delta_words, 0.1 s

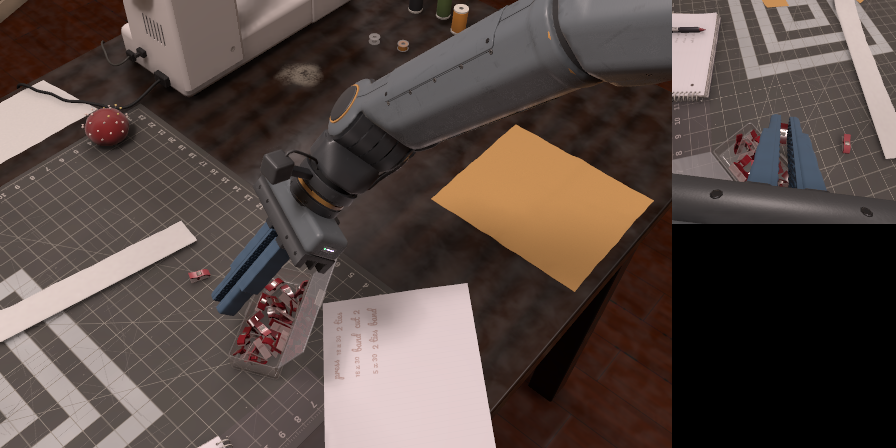R -126 706 474, -61 73 -30, -41 3 91, 9. Camera 1682, 0 77 64, 100 0 0

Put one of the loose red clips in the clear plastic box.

R right 30 up 2 near 1 tipaway 2 cw 7 tipright 2 close 3
